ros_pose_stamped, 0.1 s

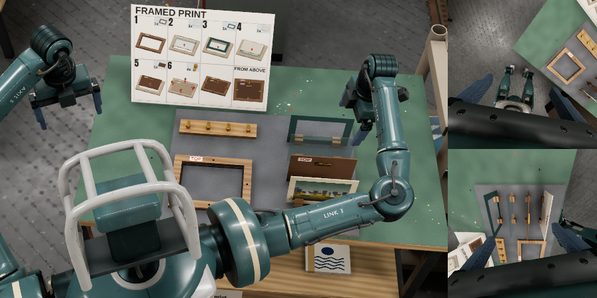R 289 -622 274, 10 11 -99, -97 23 -8, 110. L 415 28 441, 0 0 -100, 0 -100 0, 110. Base. Camera -490 67 1484, 54 -24 -80, -38 -93 2
right_pose: {position: {x: 0.2891, y: -0.6219, z: 0.2744}, orientation: {x: -0.621, y: 0.781, z: 0.010, w: 0.073}}
right_gripper: {position: 0.1100}
left_pose: {position: {x: 0.4152, y: 0.0282, z: 0.4408}, orientation: {x: 1.000, y: 0.000, z: 0.000, w: 0.000}}
left_gripper: {position: 0.1100}
base: {forward: 0.0000, left: 0.0000, turn_left: 0.000}

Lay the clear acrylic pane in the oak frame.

right_pose: {position: {x: 0.3068, y: -0.6161, z: 0.2425}, orientation: {x: -0.585, y: 0.808, z: 0.023, w: 0.059}}
left_pose: {position: {x: 0.4154, y: 0.0284, z: 0.4408}, orientation: {x: 1.000, y: 0.000, z: 0.000, w: 0.000}}
base: {forward: -0.0001, left: 0.0000, turn_left: 0.000}
